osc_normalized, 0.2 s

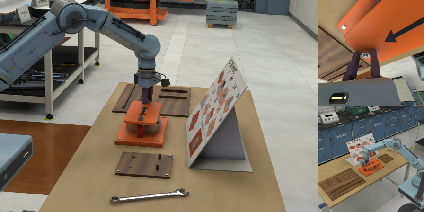R 561 355 84, 1 0 -100, -38 -93 0, 27. Base. Camera 771 -1450 641, -8 95 -30, 99 10 4

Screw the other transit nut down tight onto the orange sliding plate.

[0.006, 0.006, 0.000, -0.002, 0.001, 0.073, 0.25, 0.000, 0.000, 0.000]
